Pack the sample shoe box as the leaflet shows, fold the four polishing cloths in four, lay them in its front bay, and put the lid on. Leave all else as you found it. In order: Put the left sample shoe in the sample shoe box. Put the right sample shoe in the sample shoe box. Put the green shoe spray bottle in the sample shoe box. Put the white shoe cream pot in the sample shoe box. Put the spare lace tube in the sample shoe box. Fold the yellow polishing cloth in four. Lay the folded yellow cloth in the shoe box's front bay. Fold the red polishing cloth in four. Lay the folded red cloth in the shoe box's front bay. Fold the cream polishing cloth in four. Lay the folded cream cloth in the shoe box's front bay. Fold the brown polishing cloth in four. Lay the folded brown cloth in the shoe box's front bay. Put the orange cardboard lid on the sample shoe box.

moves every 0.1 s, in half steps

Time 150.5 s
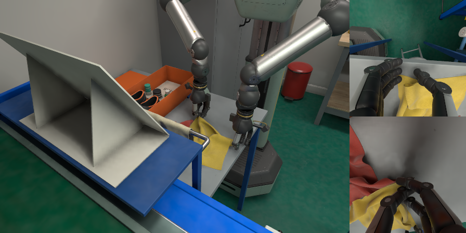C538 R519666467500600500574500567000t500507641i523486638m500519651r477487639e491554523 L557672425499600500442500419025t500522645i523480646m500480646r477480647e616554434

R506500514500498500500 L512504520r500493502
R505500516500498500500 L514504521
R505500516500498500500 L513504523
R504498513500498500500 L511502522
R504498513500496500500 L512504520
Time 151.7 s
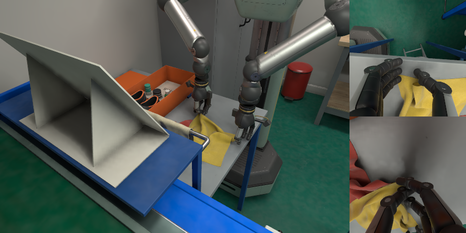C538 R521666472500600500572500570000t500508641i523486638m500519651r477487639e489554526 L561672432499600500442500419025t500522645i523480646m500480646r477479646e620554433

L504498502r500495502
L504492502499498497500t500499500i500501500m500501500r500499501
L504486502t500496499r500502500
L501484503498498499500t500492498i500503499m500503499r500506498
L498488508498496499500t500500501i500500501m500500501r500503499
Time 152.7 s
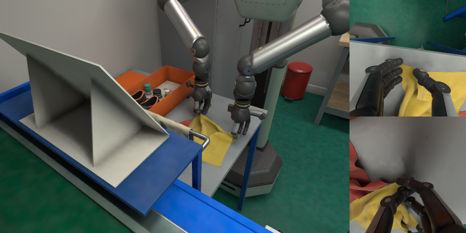C538 R521666472500600500572500570000t500507641i523486638m500519651r477487639e489554526 L557669437501600500447500415022t500520645i523481647m500481647r477482646e617553434

R501498503 L490502515
L494506511500498500500
L497510505
L499510502
L501506503
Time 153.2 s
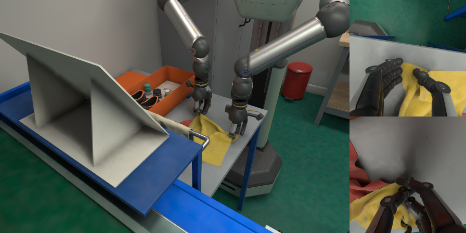C538 R521666472500600500572500570000t500508641i523486638m500519651r477487639e489554526 L556672439501600500448501415022t500520645i523481647m500481647r477482646e615555435

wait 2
L502498501
L502500501
L502502501
L502504501
hold
L504504502
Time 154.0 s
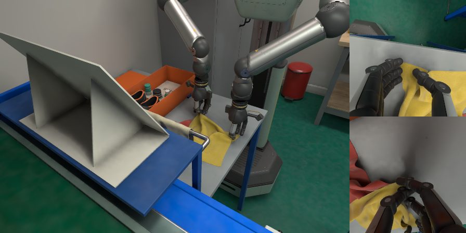C538 R521666472500600500572500570000t500508641i523486638m500519651r477487639e489554526 L556672439501600500448500415021t500519644i523481647m500481647r477482646e615556435

Lt500501501
hold
Lt500502501i500501499m500501499
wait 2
Lt500500501
Lt500495499i500502500m500502500r500502500
Lt500489497i500505499m500505499r500505499
L503504504t500486495i500507498m500507498r500507498
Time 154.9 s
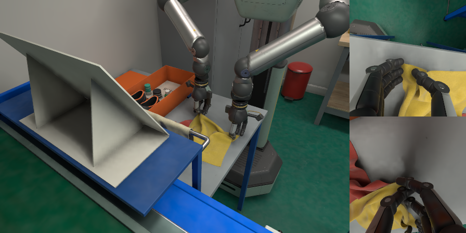C538 R521666472500600500572500570000t500507641i523486638m500519651r477487639e489554526 L556672439500600500448500415014t500515644i523484646m500484646r477484646e615556435

Lt500485493i500509497m500509497r500509497
Lt500491496i500506498m500506498r500506498
L502500501t500498500i500502500m500503500r500502500
L502500501t500502502i500499502m500501501r500499502
L502502501t500503502i500497502r500498502
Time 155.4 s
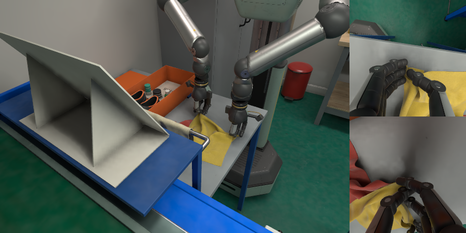C538 R521666472500600500572500570000t500508641i523486638m500519651r477487639e489553526 L556673439501600500448500415000t500507641i523491644m500489645r477490645e615556435

Lt500504502m500500501r500498501
L502504501t500504502
Rt500515487r500499499 Li500498501r500498501
Rt500515488 Lt500504502m500499501r500498501
Rt500515489 Lt500505502i500497501m500498501r500497501
L502502501t500506503i500498502r500498502
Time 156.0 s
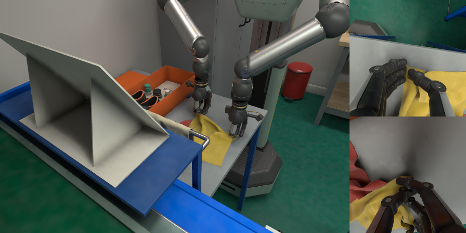C538 R521666472500600500572500570000t500512638i523486638m500519652r477486638e489554526 L556673439501600500448500415003t500509642i523489645m500489645r477489645e615556435

Lt500506503i500498502m500499502
Rt500514488 Lt500503502i500500501m500501501r500500501
Rt500514488 Lt500496499i500502499m500503499r500503499
L502498501t500488495i500506497m500507497r500507497
Lt500483492i500509496m500509496r500509496
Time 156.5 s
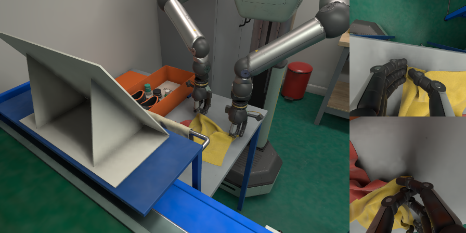C538 R521666472500600500572500570000t500513637i523486638m500520652r477486638e489554526 L556672439501600500448500415000t500508643i523491645m500490645r477491645e615556435

hold
Lm500509497
L501498503r500504499
Lt500491496i500500501m500509498r500502500
Lt500495498i500497502m500507498r500499501
Lt500493497i500499501m500508497r500501500
L502496501t500483490i500505498m500514494r500507497
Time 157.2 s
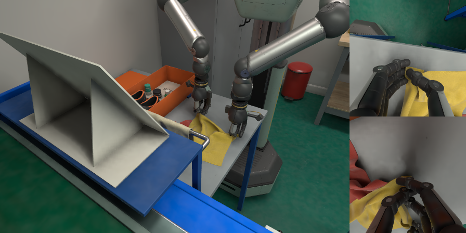C538 R521666472500600500572500570000t500513637i523486638m500520652r477486638e489553526 L556672439501600500448500415000t500505642i523496644m500488646r477495644e615556435

L502492501t500476484i500511495m500519492r500512494
L503486504t500476483
L503484504t500476484m500521492r500509496
L505482503
L505482503499500502500t500481487m500524490
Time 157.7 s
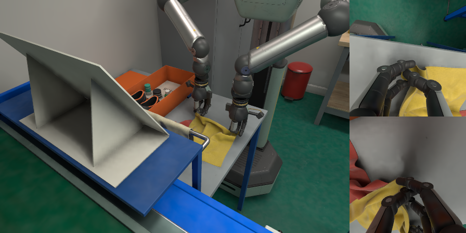C538 R521666472500600500572500570000t500514636i523486638m500520652r477486638e489554526 L556669439501600500448500415000t500498639i523507639m500484648r477505640e616554434

Rt500512490 L503482504i500502500m500525489r500503499
L503484504m500526489
L504488502
L501492503t500482488r500502499
L501494503
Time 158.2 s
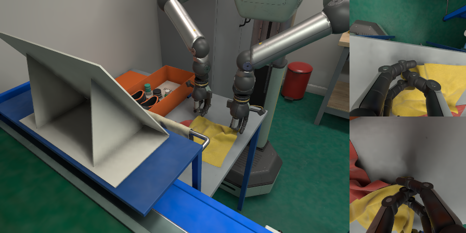C538 R521666472500600500572500570000t500513637i523486638m500520652r477486638e489554526 L557666439500600500448499415000t500497639i523508639m500484648r477507640e618552433

Rt500481509i500518509m500484495r500518509 Lt500482487r500502499
Lt500482487i500501500m500527489
Rt500483507
Rm500490496r500506502 Lr500502500
Lt500482487
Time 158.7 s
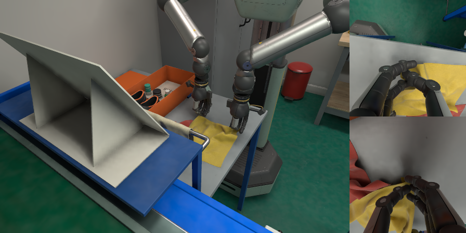C538 R521666472500600500572500570000t500496645i523503647m500510649r477503647e489554526 L557666439500600500448500415000t500496639i523509639m500483649r477508639e618552433

Ri500501500 Lm500528488
Lt500482487r500502499
Rt500501500m500495498 Li500501500
Rt500502500r500499500
Rt500502500i500499500 Lm500529488
Rt500502499 Lt500482487
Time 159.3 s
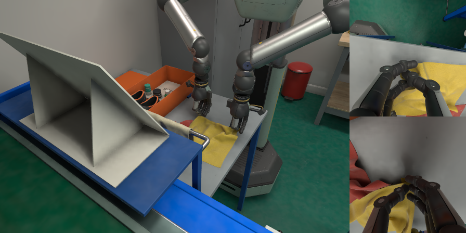C538 R521666472500600500572500570000t500494645i523503647m500508649r477503647e489554526 L557666439500600500448500415000t500496639i523510639m500483649r477509639e618552433

Rt500501499i500500499r500501500
Ri500501500r500501500
Ri500501500 Lt500482487
Ri500499500r500499500
Rt500502499i500499500
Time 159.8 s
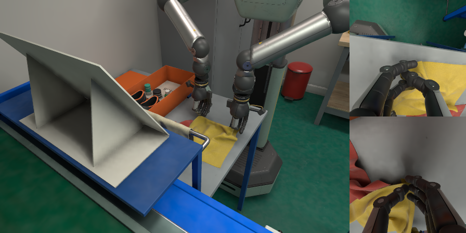C538 R521666472500600500572500570000t500494645i523503646m500508649r477503647e489554526 L557666439500600500448500415000t500495639i523510639m500483649r477510639e618552433

Li500501500r500501500
Lm500530487
Lr500502499
Lt500482486m500531487
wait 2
Rt500501500m500496498
hold
Rt500501499
Rt500501499 Li500501499
hold
Rt500502499 Lt500481486
hold
Lr500501500
Lm500532487
hold
Li500501500
Lt500481485m500533486r500501499
hold
Lt500480485i500501500r500502499
Lr500501500
Lr500501500
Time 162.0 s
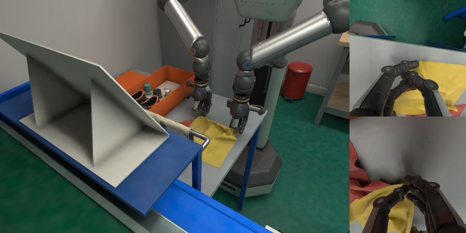C538 R521666472500600500572500570000t500494644i523503646m500508648r477503647e489554526 L557666439500600500448500415000t500494640i523513638m500482650r477513638e618552433

Li500501500m500534486r500501500
Lt500482487i500500501m500533487r500500501
R501498503 Lt500486491i500497502m500530489r500498502
R498496504 Lt500489493i500495503m500528490r500496503
R498494504t500499500i500502500m500498499r500502500 Lt500491494i500495503m500527491r500496503
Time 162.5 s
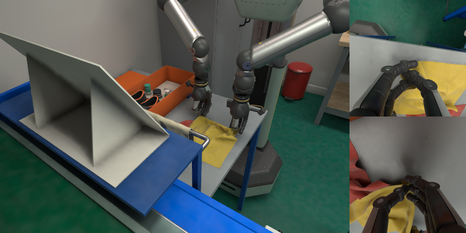C538 R521666473500600500572500570000t500494644i523503646m500508648r477503647e489553526 L557666439500600500448500415000t500495642i523510641m500482651r477510641e618552433

R498492504t500498500i500503500m500499499r500503500 L504496502t500492495i500496503m500525491r500496502
R497490505t500493500i500507500m500503498r500507500 Lt500493496i500497502m500525491r500497502
R497490505t500497500i500503500m500500499r500503500 Lt500494496m500524491
R497492505t500495500i500505500m500503499r500505500 L502496501t500495497i500498501m500524492r500498501
R497492505m500502500
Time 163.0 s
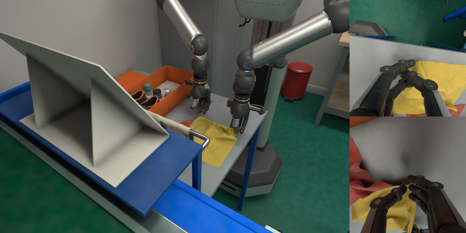C538 R520664473500600500572500570004t500489644i523509646m500510647r477509646e487552527 L557665439500600500448500415000t500495641i523506643m500482652r477506643e618551433

R497492505t500494500i500506500m500505500r500506500 L504496502t500496498m500524492
R497490505t500498500i500503500m500502500r500503500 Lm500523491
R497490505t500496501i500505501m500504500r500505500 L503496504502500501500
R497492505m500502500r500503500 Lt500496498
R498492504t500494500i500506500m500505500r500506500
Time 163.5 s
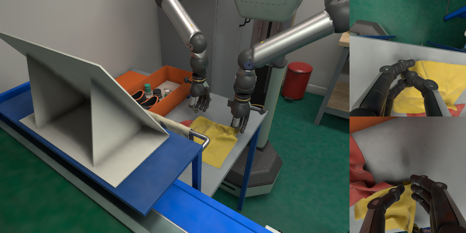C538 R519662474500600500572500570013t500484645i523515647m500514647r477515646e486551528 L557665439500600500448500415000t500496641i523506643m500482652r477506643e619551433

R498492504500498500500t500498500i500502500m500502500r500502500 L502496501
R498494504t500496500i500504500m500504500r500504500 Li500499501r500499501
R498496504t500494500i500506500m500507500r500506500
Rt500491500i500508500m500509500r500508500
hold
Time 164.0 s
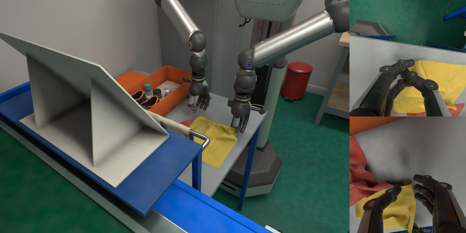C538 R518661475500600500571500570030t500476645i523523647m500523647r477523646e485550529 L557664439500600501448500415000t500496641i523505644m500483652r477505644e619551433

Ri500504500r500504500
hold
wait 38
Rt500497501i500505501m500503501r500505502
Rt500484504i500522503m500515503r500521504
Rt500470504i500546500m500532503r500549499
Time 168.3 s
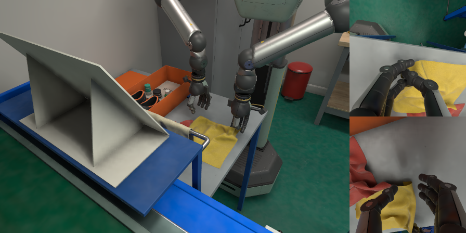C538 R518661475500600500571500570052t500465647i523539650m500535649r477539650e485550529 L557664439500600500448500415000t500496641i523505644m500483652r477505644e619551433

Rt500459500i500566484m500541499r500560489
Rt500464496i500554480m500533496r500548484
Rm500519496
Ri500513490r500511492
Ri500504496r500507494
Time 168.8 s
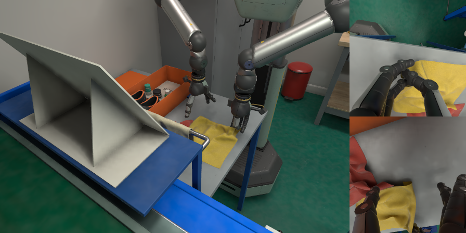C538 R518661475500600500571500570126t500426645i523601630m500573647r477594636e485550529 L557664439500600500448500415000t500496641i523505644m500483652r477505644e619551433

hold
Ri500503497
Rt500501500i500503497m500499500r500508493
R502498501t500501500i500502498r500510492
Ri500503497r500507494
